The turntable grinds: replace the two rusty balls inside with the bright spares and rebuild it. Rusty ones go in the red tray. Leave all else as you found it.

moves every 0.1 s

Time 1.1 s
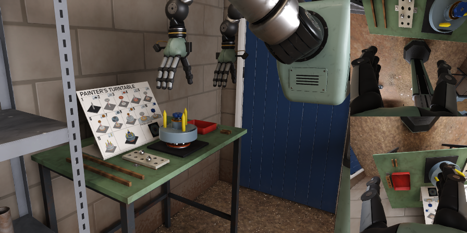C514 R559535564499600500440500420126t500425645i523574647m500574647r477574647e627442587 L502525486500600501560500580126t500576645i523426647m500426647r477426647e505436412

R501499499 L501499499
B504500505
B515499518
B527498533
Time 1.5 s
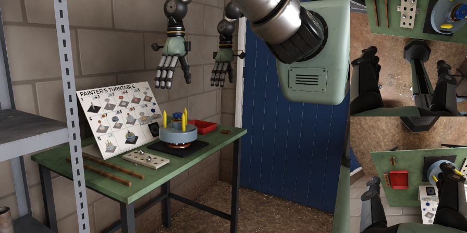C514 R553534563499600500443500418126t500425645i523574647m500574647r477574647e622442589 L499524484499600501557500582126t500576645i523426647m500426647r477426647e504436412

L496502502 B537498545
B541499550
B538499545
B528499534
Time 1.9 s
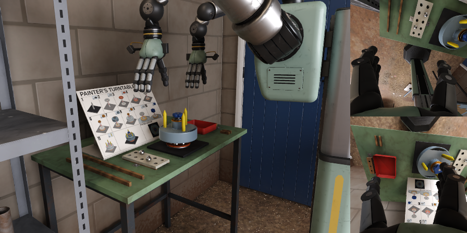C514 R523536565500600500455500411126t500425645i523574647m500574647r477574647e591442598 L480526479500600500545500589126t500576645i523426647m500426647r477426647e498436406

B515499519
hold
hold
hold
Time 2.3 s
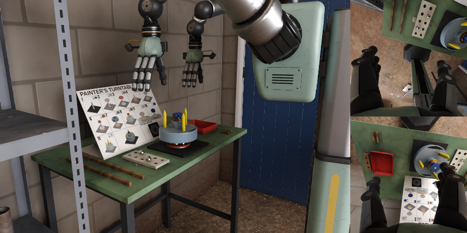C514 R523534563499600500457500410126t500425645i523574647m500574647r477574647e585442600 L482525476499600501543500590126t500576645i523426647m500426647r477426647e498435404

hold
hold
hold
hold
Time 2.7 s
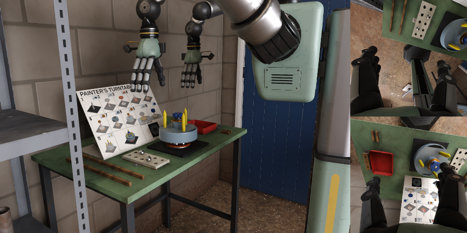C514 R521535563500600500457500410126t500425645i523574647m500574647r477574647e584442600 L480526477500600500543500590126t500576645i523426647m500426647r477426647e498436405

hold
hold
hold
Ri500503499r500503499
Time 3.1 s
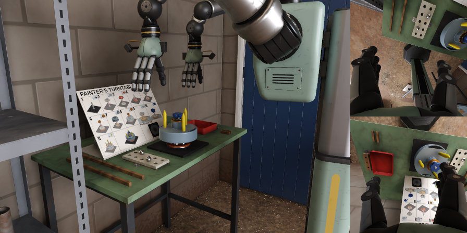C514 R522535563499600500457500410126t500425645i523574647m500574647r477574647e584442600 L481525476500600501543500590126t500576645i523426647m500426647r477426647e498436404

Ri500511495r500511495
Ri500520489r500520489
Ri500519489r500519489
Ri500516489r500516489
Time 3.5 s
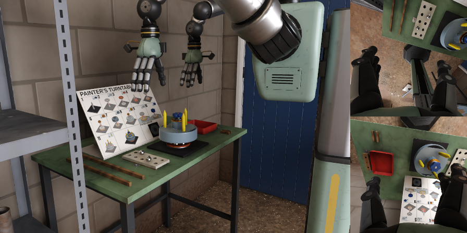C514 R521535563500600500457500410126t500425645i523593636m500574647r477593636e584442600 L480525476500600500543500590126t500576645i523426647m500426647r477426647e498436405

Ri500511491r500511491
Ri500507494r500507494
hold
hold
Li500498499r500498499
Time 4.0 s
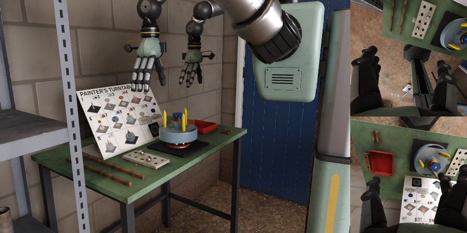C514 R521535563500600500457500410126t500424645i523602629m500574647r477602629e584442600 L480525476500600500543500590126t500576645i523426647m500426647r477426647e498436404

Li500490495r500490495
Li500486493r500486493
Li500480489r500480489
Li500485491r500485491
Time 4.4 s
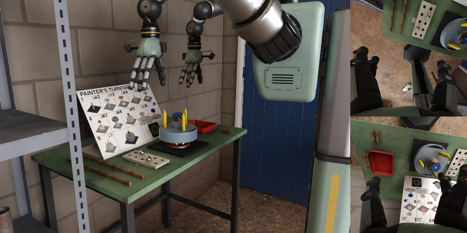C514 R522535563500600500457500410126t500424645i523602629m500574647r477602629e584442600 L480525476500600500543500590126t500576645i523412640m500426647r477412640e498436404

Li500487491r500487491
Li500492493r500492493
Li500494495r500494495
hold
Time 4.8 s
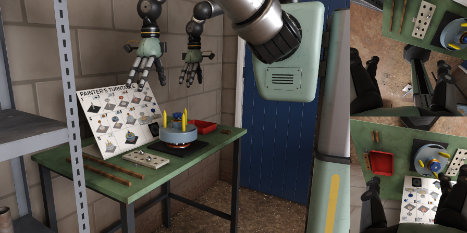C514 R521535563500600500457500410126t500424645i523602629m500574647r477602629e584442600 L480525476500600500543500590126t500576645i523398629m500426647r477398629e498436404

R498503496500504500500t500504500m500496500 L501502500501496500500t500496500m500504500
R493507490500511500500t500507500m500493500 L500505501502490501500t500495502i500501500m500507503r500501500
R486513483500519500500t500510500m500491500 L499509502504483501500t500482505i500503503m500528506r500503503
R481518478500525500500t500510500m500490500 L499512502506476501500t500499499i500500499m500501499r500500499
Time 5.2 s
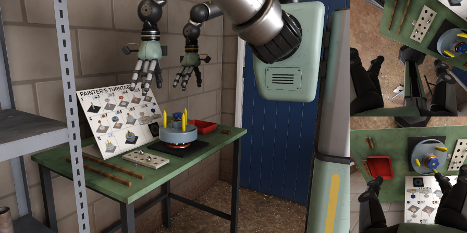C514 R517539558500600500439500421114t500433645i523602629m500565647r477602629e578443598 L480528478498600505525496597107t500566648i523398630m500442651r477398630e496438403

R478522474500529500500t500509500m500490500 L498515502507472500500t500494502i500501501m500509502r500501501
R477522473501531500500t500508499m500489499e463512483 L498515503507471500500t500480502i500503503m500530500r500503503
R478521473500530500500t500506499m500489499e464513481 L499515504507471499500t500501499i500498498m500498499r500498498
R480520475500528501500t500506500m500489500e468515483 L500514504508471498500t500490500i500499499m500512499r500499499
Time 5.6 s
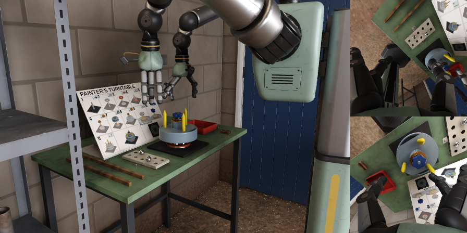C514 R506549547501600500411501455092t500442645i523602629m500551646r477602629e562449591 L478535479496599514482485597090t500559649i523400632m500451651r477400632e493445398

R484517480500524501500t500507500m500490500 L499514504508470498500t500513496i500497497m500475495r500497497
R488512486500518501500t500508500m500489500 L499515503508471497500e496514491
R494506492500511501500t500509500m500489500 L499515504509471496500i500498498r500498498
R499502497t500509500m500489500 L500515505509471496500t500506498
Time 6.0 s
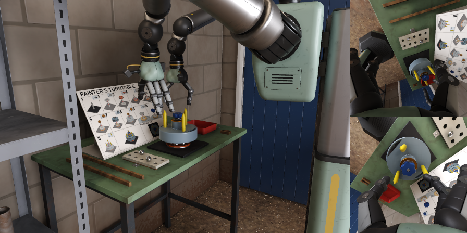C514 R502554541500600500403500477071t500450645i523602629m500538646r477602629e554454587 L477542481492597524441476577118t500569646i523398630m500433647r477398630e491452393

Rt500509500m500495500 L500515505509471495500t500503499
Rt500509500m500496500 L499515505509472494500
Rt500508499 L499515504509472494500
Rt500509499m500498500 L499515504509472493500e497516492
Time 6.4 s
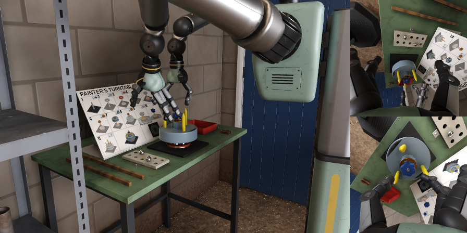C514 R502554541500600500403500477056t500460645i523602629m500534647r477602629e554454587 L476549483489594533412475541122t500571645i523398629m500431647r477398629e489460388

Rt500503499m500493499 L499515504510473492500e499514492
Rt500515497i500497503m500474493r500497503 L499515504510473492500
Rt500502500i500501500m500501500r500501500 L499515504510473491500
Rt500505500m500499500 L499514504510474490500
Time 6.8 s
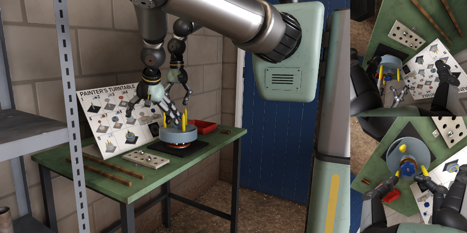C514 R502554541500600500403500477037t500468644i523602629m500523645r477602629e554454587 L475556485486590542401485499122t500571645i523398629m500431647r477398629e489467385

Rt500498501m500513503 L499514504511475490500
L499513504510476490500e500525489
Rt500498501 L500511504508480491500
L500508503506486494500
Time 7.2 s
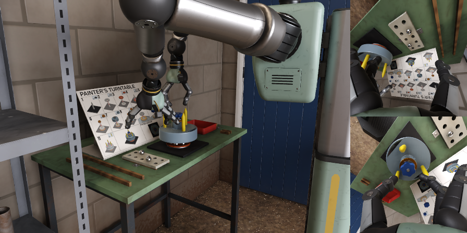C514 R502554541500600500403500477047t500466645i523601630m500531647r477601630e554454587 L474561487484586549406502466122t500571645i523398629m500431647r477398629e489476381

L500504502504492497500
hold
Rr500502498
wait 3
L502499501
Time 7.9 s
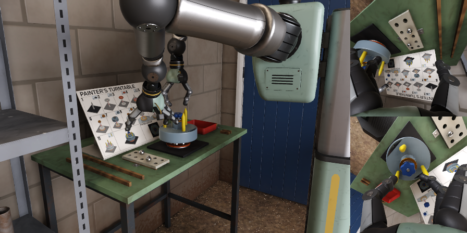C514 R502554541500600500403500477049t500466645i523601630m500532647r477601631e554454587 L474562487483585550408504462122t500571645i523398629m500431647r477398629e489478379

R502499501 L503498501
hold
hold
R502500500500499500500
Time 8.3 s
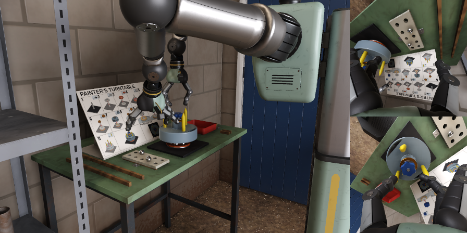C514 R502554541500600500403500477049t500466645i523601630m500532647r477601631e554454587 L474562487483585550408504462122t500571645i523398629m500431647r477398629e489478380

R502508500500495500500
R502517501500491500500
R501521501499490500500
R501519501499490500500
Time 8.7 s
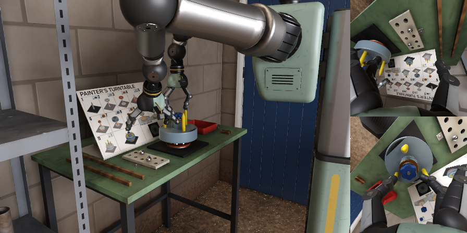C514 R502560541500600500406500466049t500466645i523601630m500532647r477601631e553457587 L474562487483585550408504462122t500571645i523398629m500431647r477398629e489478380

R502516501500494500500
R502511500e496504499
R501505500
Ri500502498
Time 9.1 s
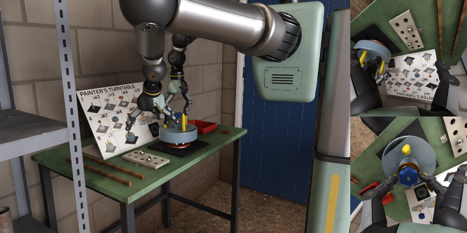C514 R502565542500600500408500461049t500466645i523601630m500532647r477601631e551459587 L474562487483585550408504462122t500571645i523398629m500431647r477398629e489477380

hold
hold
R501500501t500504500m500497500r500502498
R500501500500499501500t500505500i500502498m500495500
R501501500t500505500m500495500
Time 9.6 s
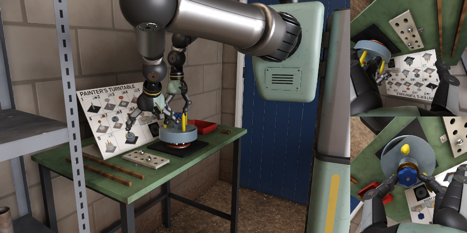C514 R501565541500600500408500461042t500469645i523601631m500529647r477601631e551460587 L474562487483585550408504462122t500571645i523398629m500431647r477398629e489478380

R501501500t500505500m500495500r500502498
Rt500505500i500502498m500495500
R501500501t500501500m500495500
Rt500505499m500494499
Rt500515496i500499500m500479493r500499500
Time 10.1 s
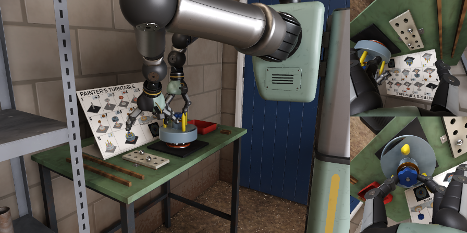C514 R501566542500600500408500461036t500471645i523600632m500525647r477600632e551460587 L474562487483585550408504462122t500571645i523398629m500431647r477398629e489478380

R501500500500497500500t500525491i500497503m500466484r500497503
R501500500499494500500t500527489i500494504m500462481r500495504
R501499500499491500500t500528489i500495504m500462481r500495504
R501499500500487501500i500494505r500495504
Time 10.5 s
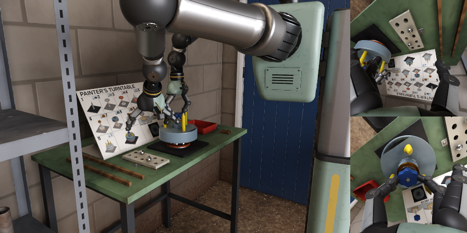C514 R502566542500600499413499451033t500473645i523594637m500524646r477594637e551460587 L474562487483585550408504462122t500571645i523398629m500431647r477398629e489478380

R501499500500482501500i500493504r500495504
R501499500500478500500i500496503
R501499500500471500500i500496503e499492494
R501499500500464500500i500495503
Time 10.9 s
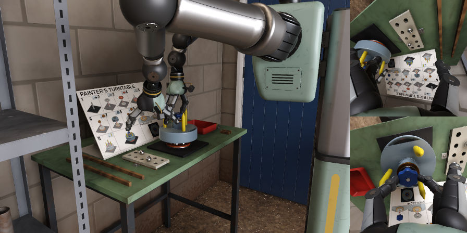C514 R502566541500600499437499422033t500473645i523588641m500524646r477588641e551457586 L474562487483585550408504462122t500571645i523398629m500431647r477398629e489478380

R502499500500456501500i500499500
R502499500500449501500e500489492
R502499501500446500500i500499500r500501499
R502499501500446500500i500496502
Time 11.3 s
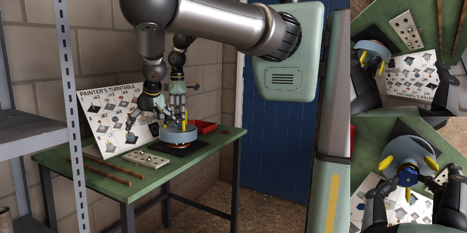C514 R502566541500600499508499400033t500473644i523585642m500524646r477587641e551453583 L474562487483585550408504462122t500571645i523398629m500431647r477398629e489477380

R502499501500445500500i500495503r500501499e499498497
R502499501500445501500i500495502
R502499502500445501500e500503501
R502499502500446500500
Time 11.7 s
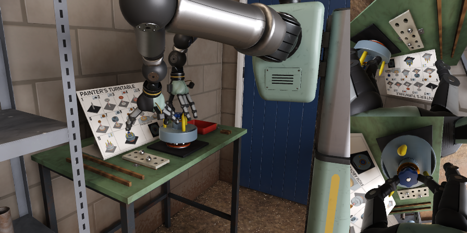C514 R502566541499600499579500438033t500473644i523580644m500524646r477584643e551452582 L474562487483585550408504462122t500571645i523398629m500431647r477398629e489478380

R501499502500446500500i500498501e499503501
R501499502501445501500
R501499502500445501500e499501500
R501499502500445500500e499502501
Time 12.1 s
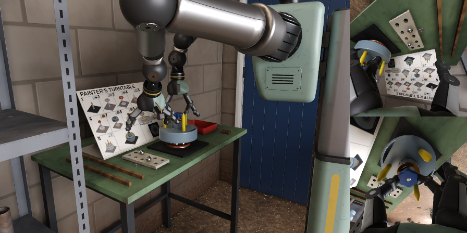C514 R502566541500600499600501506033t500473644i523578645m500524646r477584643e551452582 L474562487483585550408504462122t500571645i523398629m500431647r477398629e489478380

R501499503500446500500e499503502 L501499501
R500499503500445501500e499501500
R500499502500446501500e500499499
R500499502500445501500e499501499
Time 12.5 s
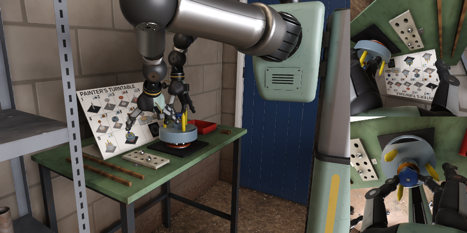C514 R502566541500600499556501583033t500473644i523578645m500524646r477584643e551452582 L474562487483585550408504462122t500571645i523398629m500431647r477398629e489477380

R500499502500446501500
R499499502500446501500e499502501
R499499502500445501500
R499499502500445501500
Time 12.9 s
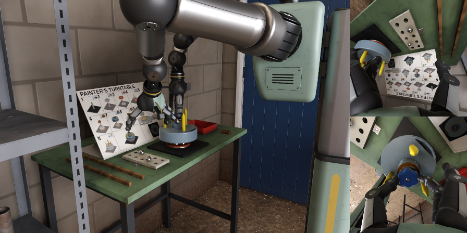C514 R502566542500600499477501597033t500473645i523578645m500524646r477584643e551451582 L474562487483585550408504462122t500571645i523398629m500431647r477398629e489477380

R499499501500445501500
R499499501500450501500
R499499501500468500500
R499499501500488500500
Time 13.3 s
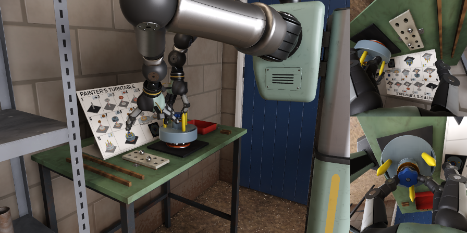C514 R502566542500600500427500568033t500473645i523578645m500524646r477584643e551447578 L474562487483585550408504462122t500571645i523398629m500431647r477398629e489477380

hold
hold
R500498501t500521493m500470487r500504498
Rt500507498m500489497r500501499
R500497501t500499500m500500501r500499500
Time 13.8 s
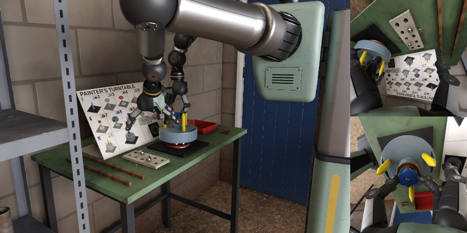C514 R502566542500600500426500567034t500472645i523578645m500524646r477585642e551447578 L474562487483585550408504462122t500571645i523398629m500431647r477398629e489477380

R501495501m500501500
R501494500
R501493500500504500500t500501499m500501499r500502500
R502494500500525500500t500498500i500505498m500504500r500504498
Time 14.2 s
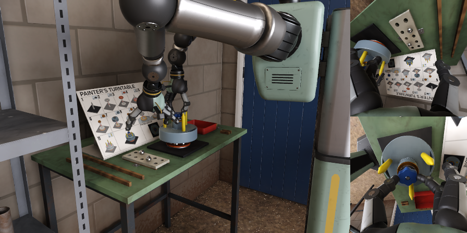C514 R502564542500600500428500569038t500470645i523578645m500526647r477584643e552446578 L474562487483585550408504462122t500571645i523398629m500431647r477398629e489477380

R502494501499546500500t500495500i500511494m500507500r500509495
R502497501499556500500t500495500i500514492r500512492
R502499501500557500500t500497500i500513491
R502500500500558500500t500499500i500513491r500508494e498511506
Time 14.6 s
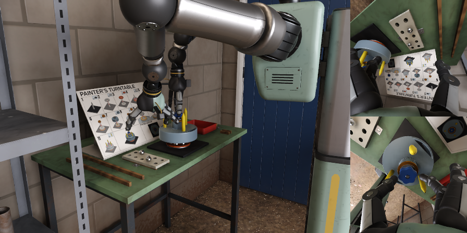C514 R502562542499600499486501599048t500466645i523590639m500532647r477594637e553451583 L474562487483585550408504462122t500571645i523398629m500431647r477398629e489477380

R502499500500558500500i500510493r500506495
R502499500500558500500i500507495r500505496
R502500500500558500500r500504497
R502500500500559499500
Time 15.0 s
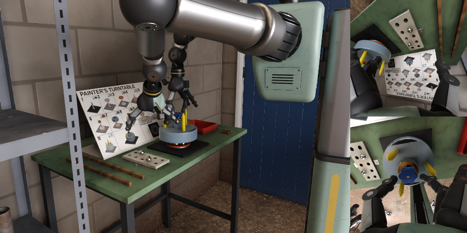C514 R502562542499600499566501575049t500466645i523601630m500533647r477600631e553456587 L474562487483585550408504462122t500571645i523398629m500431647r477398629e489477380

R502500500500558499500i500501499e498511505
R502500500500558500500
R502499499500558500500
R501499500500557500500e498511504
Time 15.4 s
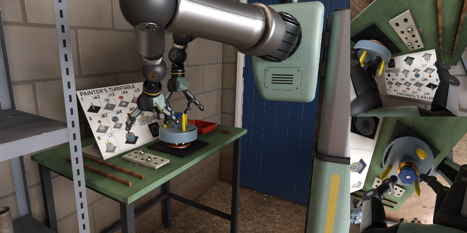C514 R502562542499600499599501486049t500466645i523602629m500533647r477602629e552461589 L474562487483585550408504462122t500571645i523398629m500431647r477398629e489477380

R501500500500558500500
R501499500500558500500
R501499500500557500500e498501498
R501499500500557500500e499496497
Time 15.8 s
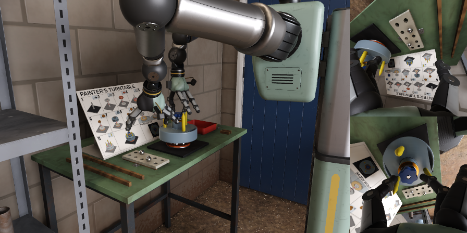C514 R502562542499600499553500415049t500466645i523602629m500533647r477602629e552464591 L474562487483585550408504462122t500571645i523398629m500431647r477398629e489477380

R501499500500558500500e499500499
R501500500500558500500e499499498
R501500501500558500500
R501501500499558500500e498503499
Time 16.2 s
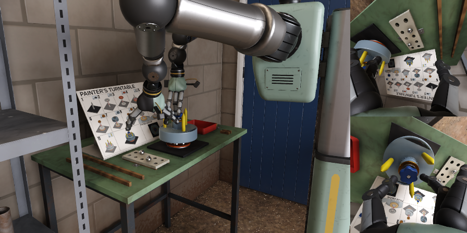C514 R502562541499600500469500405049t500466645i523602629m500533647r477602629e552464590 L474562487483585550408504462122t500571645i523398629m500431647r477398629e489478380

R501503501499558500500e499500499
R501504501500558500500
R501505500500554500500e497512502
R501503500500534500500
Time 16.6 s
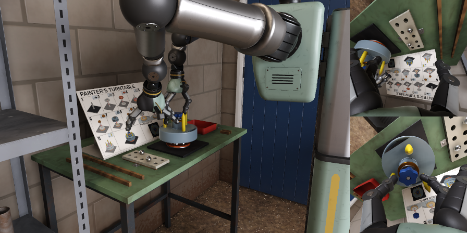C514 R502564541499600500408499461049t500466645i523602629m500533647r477602629e551467591 L474562487483585550408504462122t500571645i523398629m500431647r477398629e489478380

hold
hold
hold
R502500500t500503500m500497500
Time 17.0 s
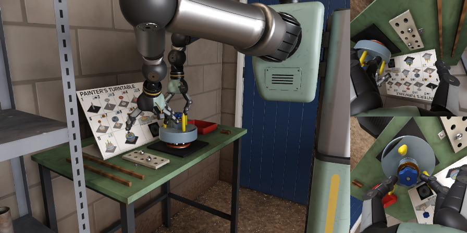C514 R502565542499600500404499470049t500466645i523602629m500533647r477602629e551467591 L474562487483585550408504462122t500571645i523398629m500431647r477398629e489478380

R502501501t500505500m500495500
R501502501m500495500
Rt500505500m500495500
R502500500500499500500t500505500m500495500
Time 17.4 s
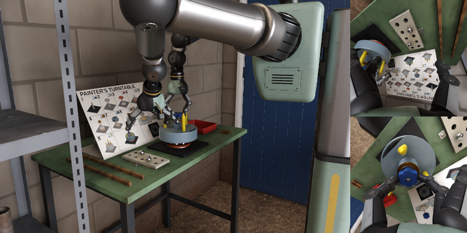C514 R502565542499600500405499470039t500471645i523602629m500527647r477602629e551468591 L474562487483585550408504462122t500571645i523398629m500431647r477398629e489478380

R502500500500497500500t500502500m500495500
R501500500500489500500t500504499m500493498
R501500500500479500500t500514496i500497503m500478493r500496504
R502500500500464500500t500524492i500494505m500466485r500494505e500493497
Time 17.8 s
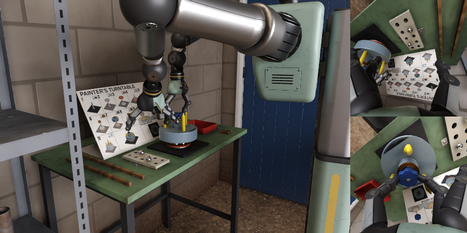C514 R502566542500600500414499449035t500472645i523601631m500525646r477601631e551467591 L474562487483585550408504462122t500571645i523398629m500431647r477398629e489478380

R502499500500451500500t500527490i500494505m500462482r500494505
R502499500500445500500t500527489i500494505m500461481r500494505e500489495
R502499500499444501500i500494505r500494505
R502499500500444501500i500494505r500493505e500488494
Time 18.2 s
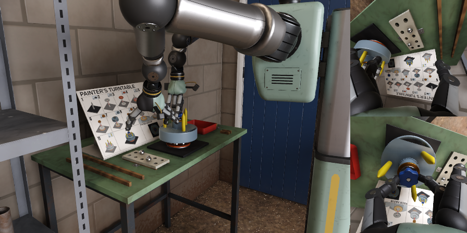C514 R502566542499600499478499402033t500474644i523594637m500525646r477593637e551463589 L474562487483585550408504462122t500571645i523398629m500431647r477398629e489478380

R502499500500444500500t500526490i500494504
R502499500500444500500
R502499500500444500500r500497502e500488492
R503499501500444500500r500496502
